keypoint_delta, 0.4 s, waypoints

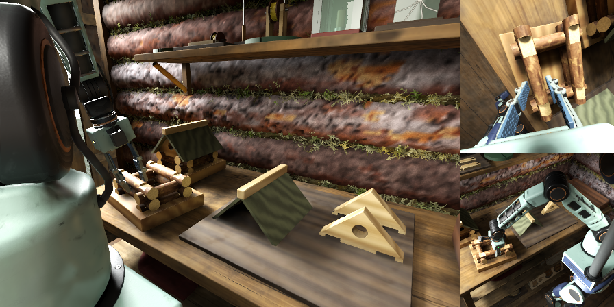R -288 286 682, 20 96 20, 67 -28 68, 44. Base. Camera 391, 0 29 96, 100 1 0

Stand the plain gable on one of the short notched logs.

R522461486503500492501502494 B500500500
